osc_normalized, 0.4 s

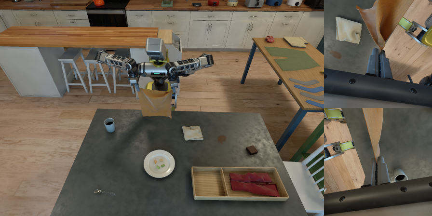R 342 -133 364, 1 14 -99, 100 -1 1, 2. L 347 131 366, -15 13 -98, -97 -22 12, 2. Base. Camera 1451 108 1210, -73 -4 -68, -5 100 -1

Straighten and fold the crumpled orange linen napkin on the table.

[-0.010, -0.014, -0.018, 0.000, 0.000, 0.000, 1.00, -0.002, 0.002, -0.017, -0.222, 0.131, 0.306, 0.99, 0.000, 0.000, 0.000]
